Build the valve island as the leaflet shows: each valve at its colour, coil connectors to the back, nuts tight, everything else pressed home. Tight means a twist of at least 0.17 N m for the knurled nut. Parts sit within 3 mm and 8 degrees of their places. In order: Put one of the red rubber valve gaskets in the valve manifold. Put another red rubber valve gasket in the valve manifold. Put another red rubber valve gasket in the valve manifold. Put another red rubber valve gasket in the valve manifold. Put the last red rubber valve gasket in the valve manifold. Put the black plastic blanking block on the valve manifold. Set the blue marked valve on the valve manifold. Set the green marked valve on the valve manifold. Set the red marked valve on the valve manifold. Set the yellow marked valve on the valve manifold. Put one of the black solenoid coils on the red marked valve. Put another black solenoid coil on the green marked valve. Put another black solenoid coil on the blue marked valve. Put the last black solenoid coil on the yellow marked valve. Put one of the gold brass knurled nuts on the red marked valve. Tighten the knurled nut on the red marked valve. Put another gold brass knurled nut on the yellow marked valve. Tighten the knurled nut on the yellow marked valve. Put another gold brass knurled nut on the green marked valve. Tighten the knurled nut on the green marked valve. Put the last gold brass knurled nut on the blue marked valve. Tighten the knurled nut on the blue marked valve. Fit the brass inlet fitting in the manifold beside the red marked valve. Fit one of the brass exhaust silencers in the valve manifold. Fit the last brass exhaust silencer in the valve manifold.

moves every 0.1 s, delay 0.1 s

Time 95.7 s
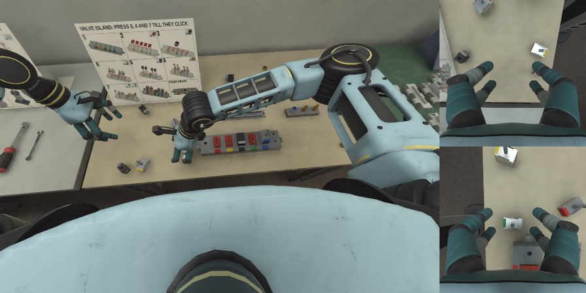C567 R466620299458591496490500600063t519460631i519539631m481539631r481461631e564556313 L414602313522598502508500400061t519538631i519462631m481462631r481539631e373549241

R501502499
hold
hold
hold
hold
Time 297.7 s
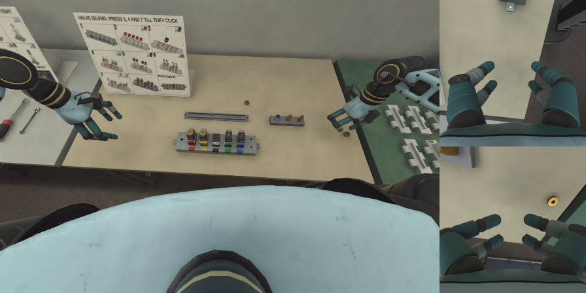C567 R619623321503599484598501521029t519477609i519522609m481522609r481477609e627549256 L414603313522598502506500400058t519537631i519463631m481464631r481537631e373547241

R571518500500461499500
R557526499500469498500
R541530499501478498500
R524528499501487498500
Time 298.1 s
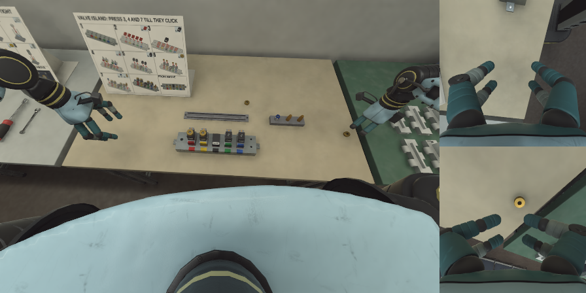C567 R640629321508599486582501557029t519477609i519522609m481522609r481477609e626550256 L413603313521598502506500400058t519537631i519463631m481464631r481537631e372547241

R512522499
R505513499
hold
hold
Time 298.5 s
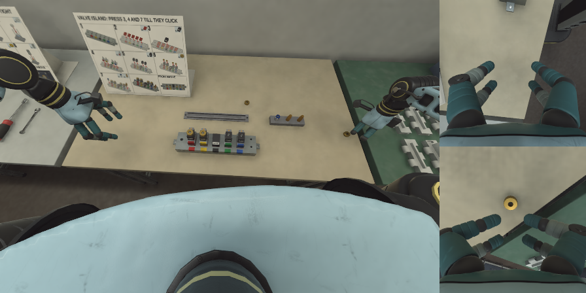C567 R645635321510599487577500564029t519477609i519522609m481522609r481477609e626551258 L413603313521598502506500400058t519537631i519463631m481464631r481537631e372547241

R500500499500500500500
hold
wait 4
R498499499
hold
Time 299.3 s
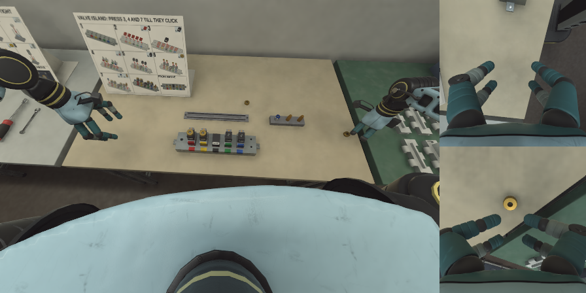C567 R645636321510599487577500564029t519477609i519522609m481522609r481477609e626551259 L414603313521598502506500400058t519537631i519463631m481464631r481537631e373547241

hold
hold
hold
R498504498
R497509498
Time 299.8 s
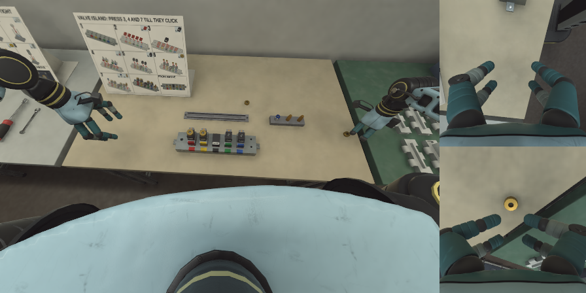C567 R644636321510599487577500564029t519477609i519522609m481522609r481477609e626551259 L414603313521598502506500400058t519537631i519463631m481464631r481537631e373547241

R497516498
R498520498
R499519498
R499514499
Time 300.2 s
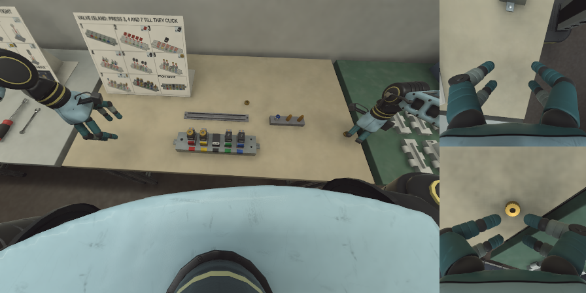C567 R644641321510599487577500564029t519477609i519522609m481522609r481477609e626552260 L414603313521598502506500400058t519537631i519463631m481464631r481537631e373547241

hold
R499503499
hold
hold
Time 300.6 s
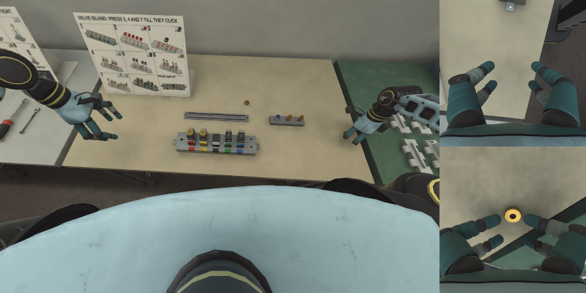C567 R644643321510599487577500564029t519477609i519522609m481522609r481477609e625553261 L414603313521598502506500400058t519537631i519463631m481464631r481537631e373547241

hold
Rt500505500i500495500m500495500r500505500
hold
Rt500505500i500495500m500495500r500505500
Rt500505500i500495500m500495500r500505500
Rt500505500i500495500m500495500r500505500
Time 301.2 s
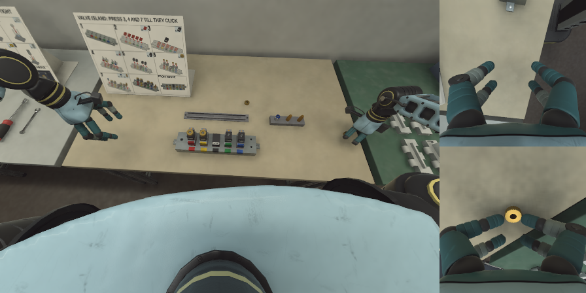C567 R644643321510599487577500564020t519482609i519518609m481518609r481482609e625553261 L414603313521598502506500400058t519537631i519463631m481464631r481537631e373547241

Rt500505500i500495500m500495500r500505500
Rt500505500i500495500m500495500r500505500
Rt500499500i500499499m500495500r500505500
Rt500499499m500495500r500505500
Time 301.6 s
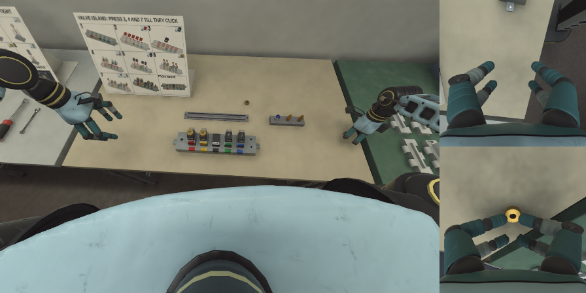C567 R644643321510599487577500564014t519485610i519515610m481513609r481487609e625553261 L414603313521598502506500400058t519537631i519463631m481464631r481537631e373547241

Rm500495500r500505500
Rm500495500r500505500
Rm500499500r500501500
Rt500502499i500496498m500499498r500502498
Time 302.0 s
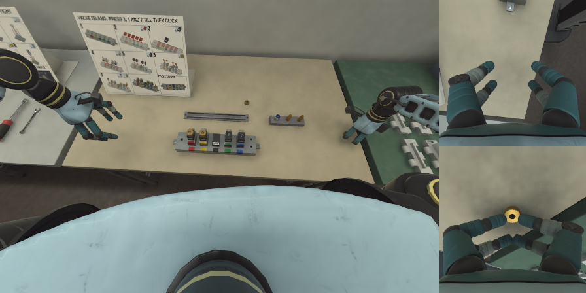C567 R644643321510599487577500564014t519484609i519515609m481507609r481493609e625553261 L414603313521598501506500400058t519537631i519463631m481464631r481537631e372547241

Rt500504497i500494496m500496496r500504496
Rt500505497i500492495m500494495r500506495
Rm500495496r500505496
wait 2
R500498499
R500495499
R498491499500499500500
R495487499500498500500
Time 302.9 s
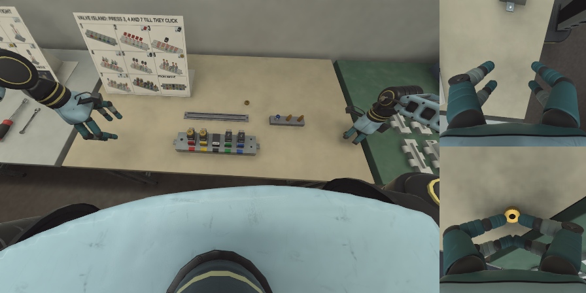C567 R644643321510599487577500564014t519485609i519515609m481506607r481494607e625553261 L413603313521598501506500400058t519537631i519463631m481464631r481537631e372547241

R489486499500495500500
R483485499500492500500
R476487499500489500500
R470488499500487500500
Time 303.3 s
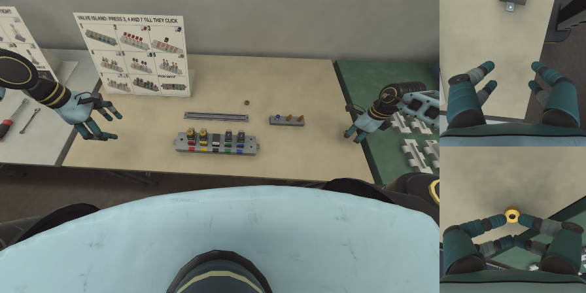C567 R640639321511599488573500568014t519485609i519515609m481506607r481494607e626552259 L413603313521598501506500400058t519537631i519463631m481464631r481537631e372547241

R464490498500485500500
R460490498500483500500
R457491497500481501500
R457491497500480501500
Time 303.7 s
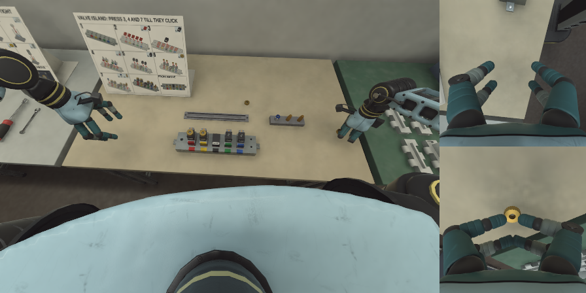C567 R629636321514599490561499579014t519485609i519515609m481506607r481494607e626550256 L414603313521598501506500400058t519537631i519463631m481464631r481537631e373547241

R456491497500480501500
R455491498500480501500
R455491498500480500500
R455491498500480500500
